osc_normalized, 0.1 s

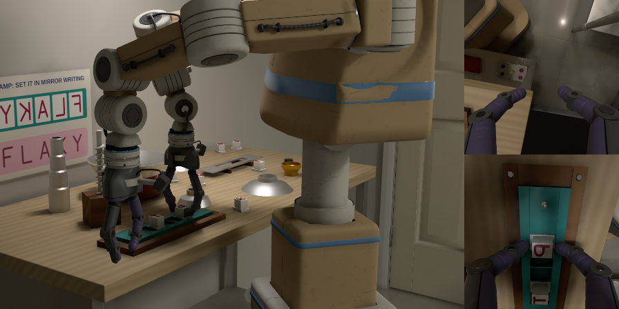R 271 -198 822, 0 0 -100, -64 77 0, 34, tips 0 -26 146, 0 25 147. L 442 172 867, 0 0 -100, 58 81 0, 41, tips 0 29 146, 0 -28 146. Base. Camera 562 1331 1280, -25 -94 -21, -97 26 1

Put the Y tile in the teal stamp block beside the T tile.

[-0.002, -0.026, 0.072, 0.000, 0.000, 0.000, 0.39, 0.000, 0.000, 0.000, 0.000, 0.000, 0.000, 0.000, 0.000, 0.000, 0.000, 0.000, 0.000, 0.35, 0.000, 0.000, 0.000, 0.000, 0.000, 0.000, 0.000, 0.000, 0.000]
